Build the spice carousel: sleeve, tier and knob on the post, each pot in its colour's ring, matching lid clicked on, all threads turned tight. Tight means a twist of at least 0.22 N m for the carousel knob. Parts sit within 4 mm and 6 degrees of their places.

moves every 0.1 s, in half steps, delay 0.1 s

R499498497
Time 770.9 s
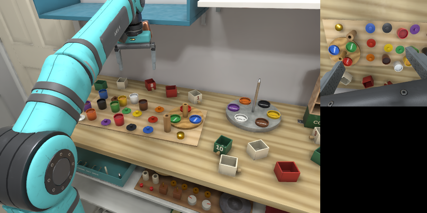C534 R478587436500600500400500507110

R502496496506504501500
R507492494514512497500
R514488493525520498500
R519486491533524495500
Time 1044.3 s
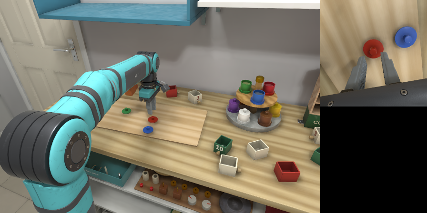C534 R486646451500600500461500408027

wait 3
R501498498
hold
hold
R500508500
R500522500
R500540500
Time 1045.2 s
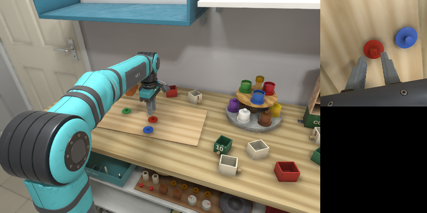C534 R486647451500600500461500408027

R499550497
R499548497
R499538497
hold
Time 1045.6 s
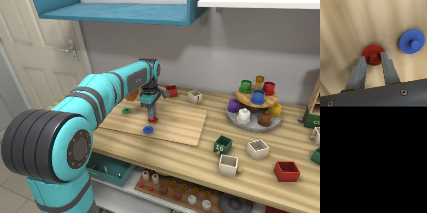C534 R486655451500600500461500408027

R499510497
hold
R498500499502500501473
R500498500
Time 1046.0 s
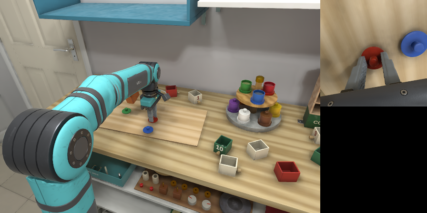C534 R486656451500600500461500408015

hold
hold
hold
R499498497
hold
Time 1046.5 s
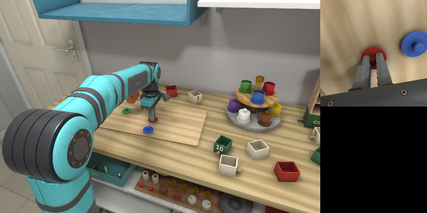C534 R486656451500600500461500408011

hold
R501482498
R506462501
R525434502
R552416505
R586420507
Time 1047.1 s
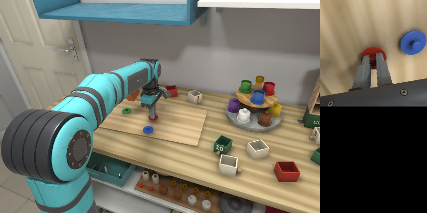C534 R488650451500600500461500408011

R615434511498502499500
R632448513
R641456515
R643458516501502498500
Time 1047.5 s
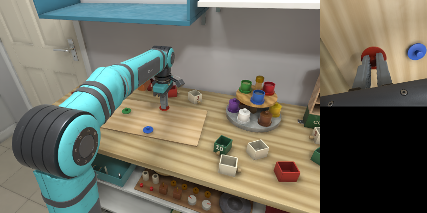C534 R505640453499600500461500408011

R643458516501504498500
R643456518
R642452520
R639450521501504498500
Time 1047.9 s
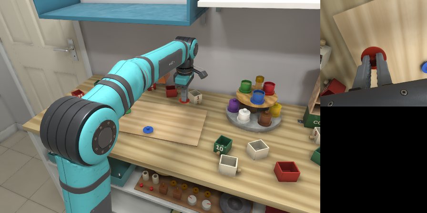C534 R528633457500600500459500409011

R638446525
R635444526501506498500
R633440529498506499500
R633440531498508499500
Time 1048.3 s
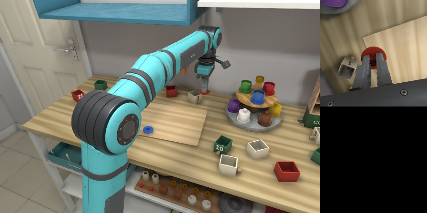C534 R550625461500600500457500410011

R634442532498508499500
R635448530501508498500
R639458525501510498500
R643470523501512498500
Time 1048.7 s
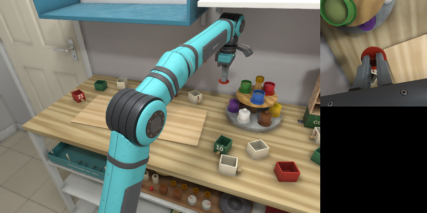C534 R571617466499600500454500411011

R645482517501512498500
R646492504500516500500
R643496488500518500500
R625498458500520500500
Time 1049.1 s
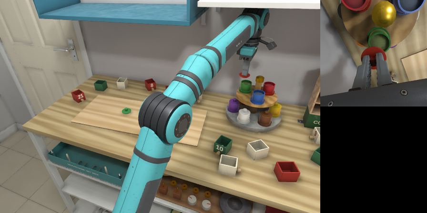C534 R595614469500600500447500415011

R599498436499522497500
R567498431499520497500
R543500440499516497500
R523502462
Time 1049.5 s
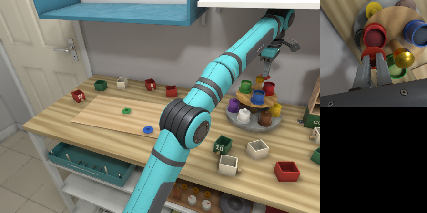C534 R610614460500600500438500422011

R511502479500504500500
hold
hold
hold
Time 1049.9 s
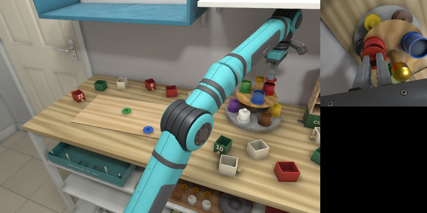C534 R613615457500600500436500423011

hold
hold
R496496498
R494496498
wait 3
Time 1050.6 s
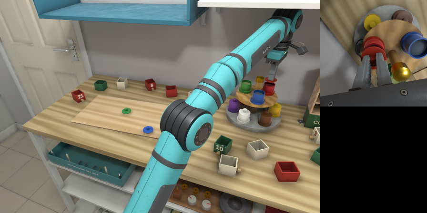C534 R612615457500600500436500423011

hold
R498506499
R496514498
R496520498
R496522498
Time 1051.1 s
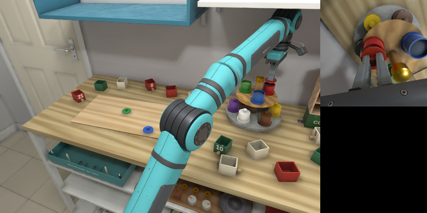C534 R612616457500600500436500423011

R498524499
R498524499
R498524499
R498522499
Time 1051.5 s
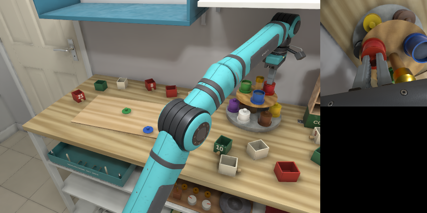C534 R612620457500600500436500423011

R500524500
hold
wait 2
R500510500
R498500499500500500514
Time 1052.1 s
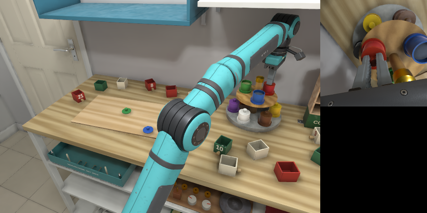C534 R612620457500600500436500423011

R498496499
hold
R497494497
R497492497
R496480500
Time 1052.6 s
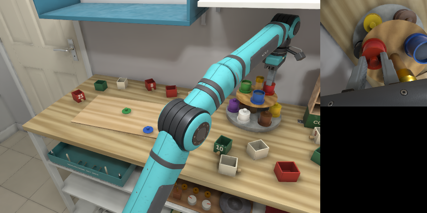C534 R612620457500600500436500423025

R491466507500498500500
R477460529500492500500
R460462552500486500500
R433476565500482500500
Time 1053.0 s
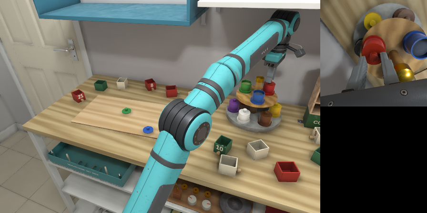C534 R611616459500600500438500422025

R408490561500480500503
R381502538500482500500
R365508514500484500500
R357514493502486501500
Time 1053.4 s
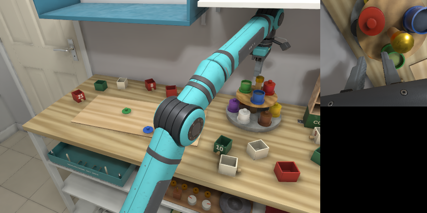C534 R597615468500600499446500416028

R355518478502490501500
R357524468502492501500
R357530462
R361536457
